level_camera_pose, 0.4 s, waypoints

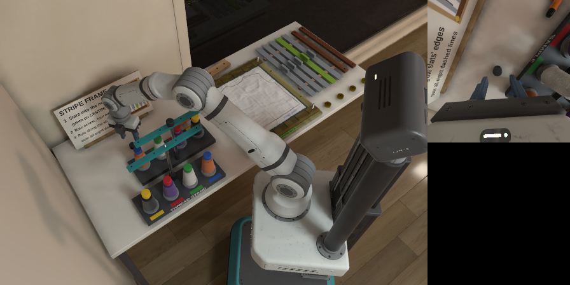R -369 1126 826, 1 100 0, 96 -1 -29, 48. Base. Camera 1998, -3 82 57, 100 4 0
R408781456501600500596499471048 B500500500

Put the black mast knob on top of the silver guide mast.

R407795457500600500596500471048
